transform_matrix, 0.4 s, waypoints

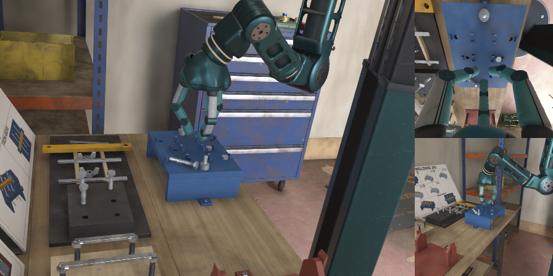R 295 205 116, 0 0 -100, -100 3 0, 21, tips 0 -19 152, 16 9 152, -16 9 151. Base. Camera 213 987 442, 7 -91 -40, -98 -14 13
matrix: -0.027 -1.000 0.001 0.295 -1.000 0.027 0.004 0.205 -0.004 -0.001 -1.000 0.116; gripper: 0.021; thumb: 0.000 -0.019 0.152; index: 0.016 0.009 0.152; middle: -0.016 0.009 0.151
base: 0.000 0.000 0.000

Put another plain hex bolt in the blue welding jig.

matrix: 0.041 -0.999 -0.001 0.396 -0.999 -0.041 0.003 0.339 -0.003 0.001 -1.000 0.115; gripper: 0.022; index: 0.017 0.010 0.153; middle: -0.017 0.010 0.152
